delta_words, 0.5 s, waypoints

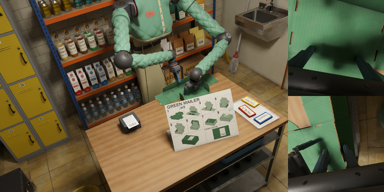R 96 1178 1633, 17 92 -36, -40 40 83, 37. L 188 1241 1559, -15 94 31, 90 0 43, 108. Base. Camera 2058, -9 62 78, 99 15 0

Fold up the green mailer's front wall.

R right 12 down 25 near 25 tipnear 8 tipright 4 close 1 L left 1 down 14 away 4 tipaway 0 open 1 B500500500
